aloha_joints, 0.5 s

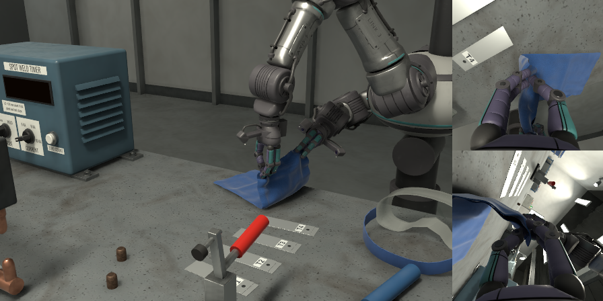R joints 57 -19 92 90 -156 -26 -2, 169 304 953, 0 98 -17, -58 14 80, 0, tips 0 -4 97, 8 2 98, -8 5 98. L joints 155 12 -53 121 30 -37 76, 202 389 936, 8 -3 -100, 90 -44 8, 0, tips 0 6 97, 8 -1 98, -8 -2 98. Torso joints 287. Camera -191 1132 1272, 51 -79 -33, -84 -54 -2
[2.703, 0.205, -0.931, 2.115, 0.532, -0.647, 1.330, 0.00, 0.000, 0.006, 0.097, 0.008, -0.001, 0.098, -0.008, -0.002, 0.098, 0.993, -0.327, 1.610, 1.569, -2.719, -0.457, -0.030, 0.00, 0.000, -0.004, 0.097, 0.008, 0.002, 0.098, -0.008, 0.005, 0.098, 0.287]

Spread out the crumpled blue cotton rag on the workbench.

[2.528, 0.033, -0.827, 1.984, 0.556, -0.783, 1.531, 0.00, 0.000, -0.011, 0.087, 0.008, 0.012, 0.090, -0.008, 0.012, 0.090, 0.931, -0.233, 1.738, 1.617, -2.647, -0.558, 0.102, 0.00, 0.000, 0.013, 0.088, 0.008, -0.013, 0.090, -0.008, -0.008, 0.091, 0.287]
